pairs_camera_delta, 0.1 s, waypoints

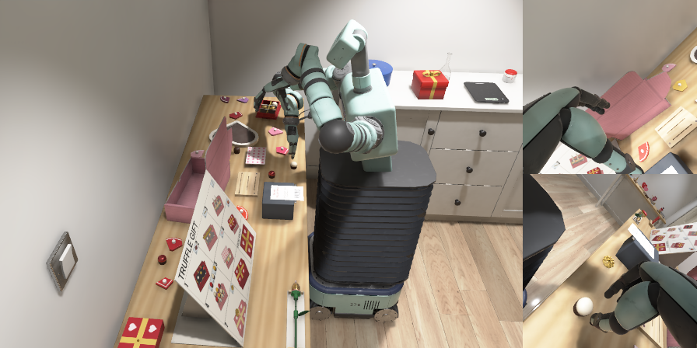R 125 -80 1762, 0 79 61, -8 61 -79, 16, tips 13 20 105, 13 59 105, 6 36 62. L 37 -216 1433, 0 79 61, 100 3 -4, 81, tips 13 10 103, 18 -89 104, 3 -90 105. Base. Camera 1874, 0 -79 -61

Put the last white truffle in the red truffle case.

R: position x=+3 y=+6 z=-3 rotation rx=+0.0 ry=-0.3 rz=-0.3 grip=+1 thumb thumb_x=+0 thumb_y=+0 thumb_z=+0 index index_x=+0 index_y=+0 index_z=+0 middle middle_x=+0 middle_y=+0 middle_z=+0 | L: position x=+0 y=-1 z=+1 rotation rx=-0.2 ry=-0.1 rz=+0.0 | base forward=+0 left=+0 turn_left=+0.0
